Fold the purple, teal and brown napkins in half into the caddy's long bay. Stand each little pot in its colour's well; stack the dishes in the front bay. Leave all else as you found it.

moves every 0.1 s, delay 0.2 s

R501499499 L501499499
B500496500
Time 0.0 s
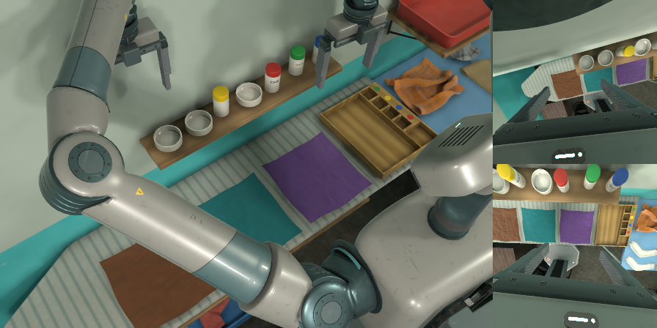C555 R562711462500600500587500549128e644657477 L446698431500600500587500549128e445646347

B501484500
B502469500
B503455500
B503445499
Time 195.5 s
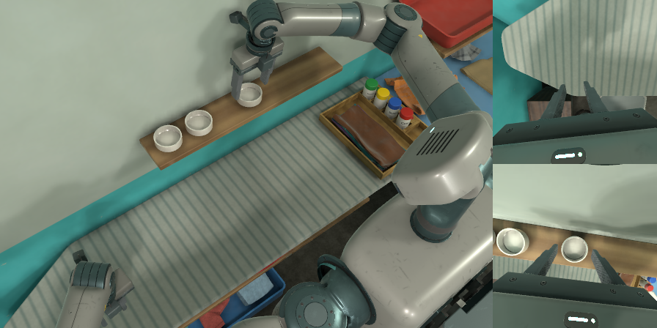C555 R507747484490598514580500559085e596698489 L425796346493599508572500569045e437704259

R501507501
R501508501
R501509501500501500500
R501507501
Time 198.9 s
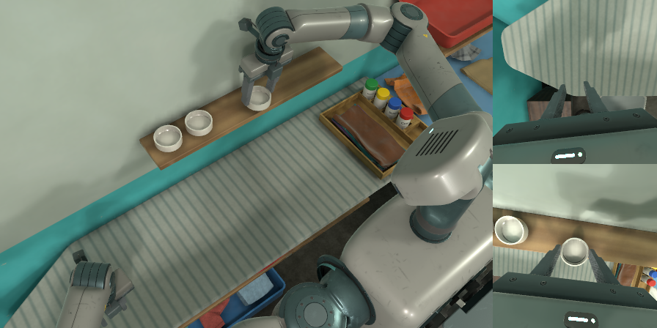C555 R513747477489598515581500558071e600699490 L425797346493599508572500569045e437705259

R540502475500502499500e523494504
R538503482499503499500e527488504
R537504488499503499500e530488504
R539508492499503500500
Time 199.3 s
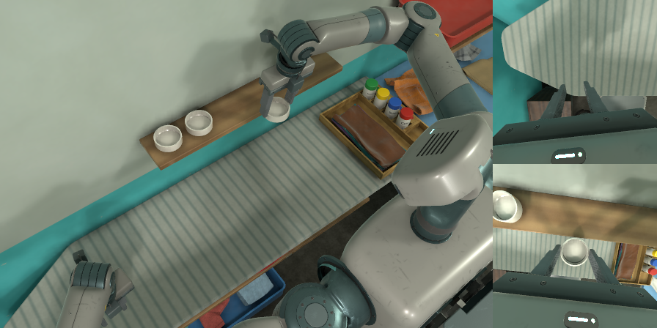C555 R526748468489598515583500556071e608699492 L425796346493599508572500569045e437705259

R541510496
R543512499500503500500
R545514502
R546516505500503499500
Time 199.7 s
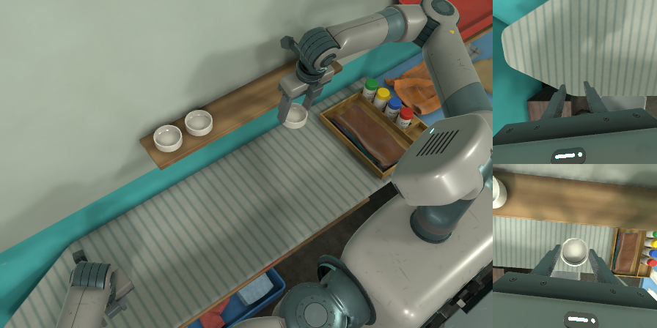C555 R538750465490598515584501554071e618696493 L425796346493599508572500569045e437704259

R548517507500503499500
R549519510
R550520511499503500500
R551521513499503500500
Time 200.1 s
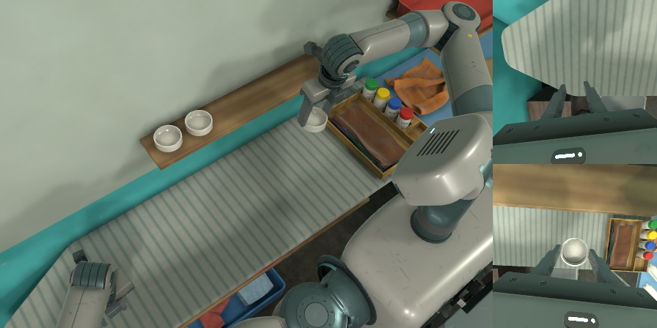C555 R554756467491598515586500551071e636701492 L425796346493599508572500569045e437704259

R551522514500503500500
R551522515500503500500
R551523516
R551523516500503499500
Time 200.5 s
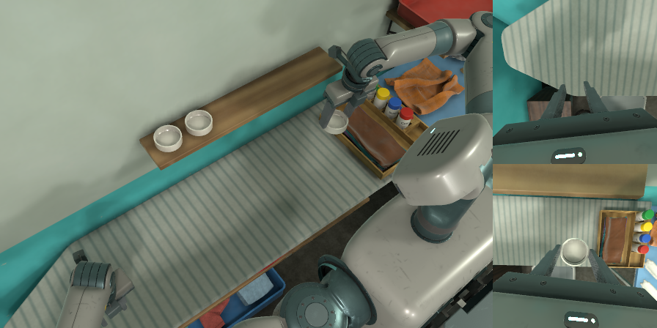C555 R568763471491598515587501549071e651704490 L425796346493599508572500569045e437704259

R550523516
R549523516500503499500
R548522516500503500500
R546521515500503500500
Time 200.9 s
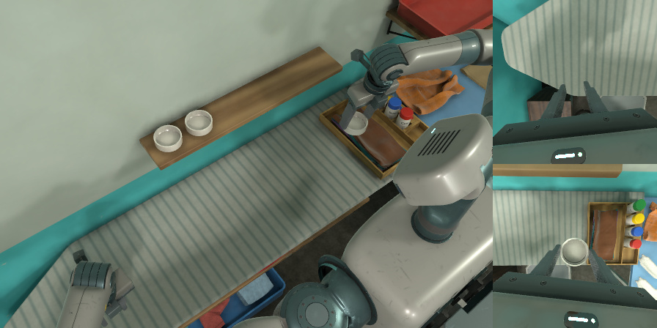C555 R584770476492599515589500546071e670708483 L425796346493599508572500569045e437704259

R546520515501503500500
R545520514
R544519514501503500500
R545519513500503500500
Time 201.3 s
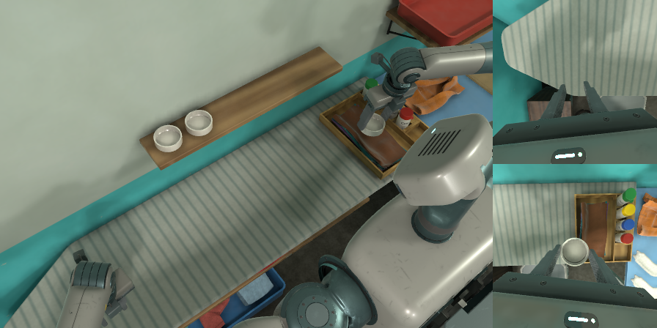C555 R598778481492599515590500543071e687708473 L426796346493599508572500569045e437704259

R545519513500503500500
R545519513500503500500
R545519514500503500500
R544520515
